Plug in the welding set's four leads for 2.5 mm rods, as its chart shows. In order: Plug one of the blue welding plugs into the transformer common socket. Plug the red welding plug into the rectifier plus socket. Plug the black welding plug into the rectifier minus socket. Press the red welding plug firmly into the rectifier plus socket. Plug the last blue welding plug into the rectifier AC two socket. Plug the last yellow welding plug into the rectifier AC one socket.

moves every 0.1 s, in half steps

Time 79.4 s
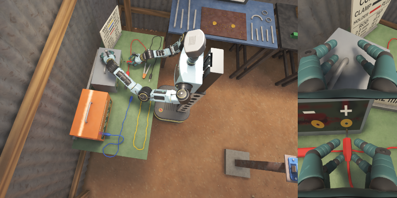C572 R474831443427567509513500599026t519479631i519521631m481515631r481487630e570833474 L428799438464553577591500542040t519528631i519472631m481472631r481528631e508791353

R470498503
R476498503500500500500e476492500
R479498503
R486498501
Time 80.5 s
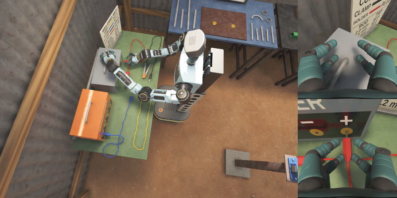C572 R468831444427567509513500599026t519479631i519521631m481515631r481487630e565832474 L429798438464553577591500542040t519528631i519472631m481472631r481528631e508791352

hold
hold
hold
R496500499 L504500498
R487500499 L507500498
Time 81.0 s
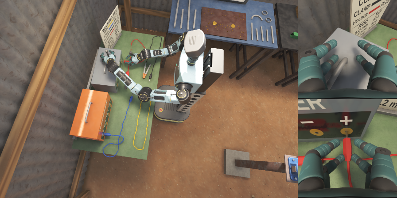C572 R468831444427567509513500599026t519479631i519521631m481515631r481487630e565832474 L429798438464553577591500542040t519528631i519472631m481472631r481528631e508791352

R482500500 L510500498
R480500501 L513500498
R476502503 L510502498
R479502503 L507502498
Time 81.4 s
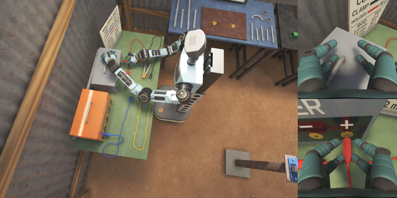C572 R465831444427568509513500599026t519479631i519521631m481515631r481488629e563831473 L431798437464553577591501542040t519528631i519472631m481472631r481528631e509793351

L506500500
hold
hold
R483502501 L501502499m500503499
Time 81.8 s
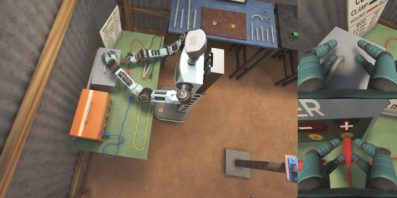C572 R465831444427568509513500599026t519479631i519521631m481516631r481488629e562831473 L431798437464553577591501542040t519528631i519472631m481469631r481528631e509793351

R477502501 Lm500504499
R469500502 L508504500e499504489
R462500503 L515504498m500506499
R465502503 L518504498m500509499
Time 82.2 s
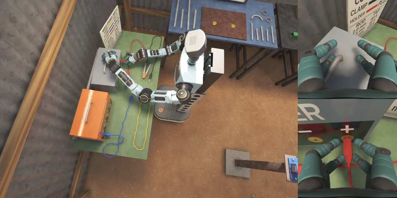C572 R461831444428568509513500599026t519479631i519521631m481516631r481489629e560830472 L432799437464553577591501541040t519528631i519472631m481464632r481528631e509793350

R472502502 L517504496m500513499
R476502503 L514504496m500519498
R482502502 Lm500525497
R492502500 L504502496m500530497
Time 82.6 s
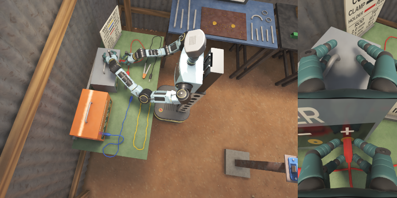C572 R459831445428569509513500599026t519479631i519521631m481517630r481489628e558829471 L433799438465552578592502539040t519528631i519472631m481454632r481528631e509794349

R503502500 L498500496m500533496
R514500499 L490498496m500536494
R524500497e515502511 L484496499m500535493
R524500497 L492496500m500532492
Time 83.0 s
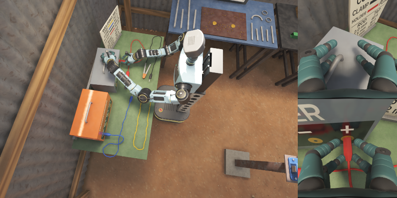C572 R460831444427568509513500599026t519479631i519521631m481515630r481489628e560830472 L429799437465553578592501540040t519528631i519472631m481471631r481528631e508791350

hold
hold
Rm500480490 Lm500519494
Lm500518494
Rm500498498r500500498 Lm500517494
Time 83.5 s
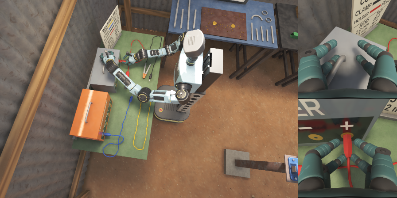C572 R462831444427567509513500599026t519479631i519521631m481513630r481491628e561830473 L428799437465553577591501541040t519528631i519472631m481476630r481528631e508791351

Rm500514499r500489498 Lm500516495
R507498501m500513498r500490497
Rm500515499r500490497 Lm500515496
Rm500504501r500490502 Lm500515496
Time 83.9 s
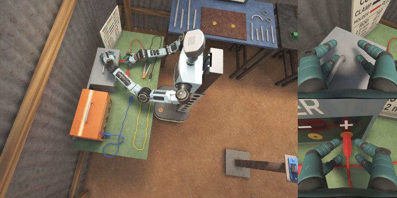C572 R462831444427567509513500599026t519479631i519521631m481527629r481481625e562830473 L428799437465553577591501541040t519528631i519472631m481475631r481528631e508791351

Rm500498502r500494504 Lm500514496
Rr500499504 Lm500514496
Rr500501503 Lm500514496
Rm500498501r500501502 Lm500513496
